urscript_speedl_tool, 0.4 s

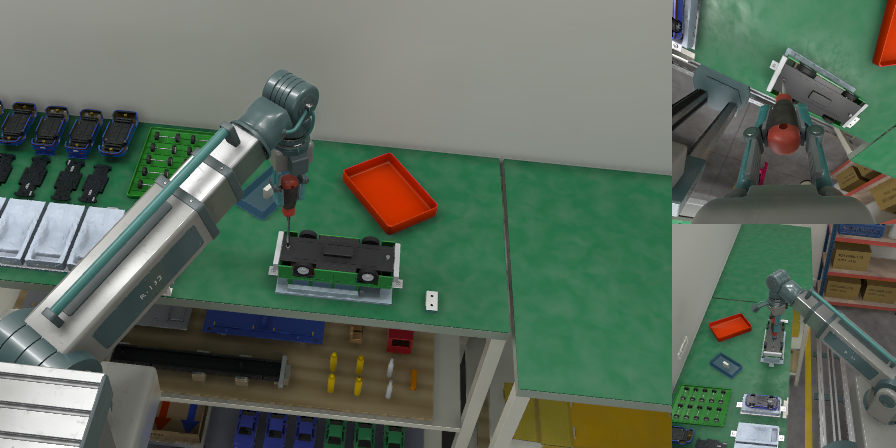R -27 1106 1065, 0 100 0, 90 0 43, 28. Base. Camera 1337, 4 74 67, 100 -5 0

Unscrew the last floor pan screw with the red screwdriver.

speedl(in_tool([0.001, -0.005, 0.000, 0.00, 0.00, -2.13]), a=5)
rq_move(193)
set_base([0.000, 0.000, 0.000])
